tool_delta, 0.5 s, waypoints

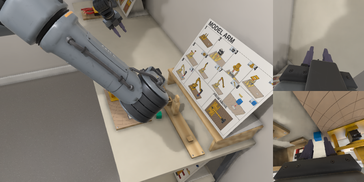R 40 750 749, -2 82 57, -100 0 -4, 37. L -86 634 1106, 45 88 18, -75 47 -46, 34. Base. Camera 793, 0 71 70, 100 -1 0

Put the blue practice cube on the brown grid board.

R500499514500500500463 L500500500 B500500500
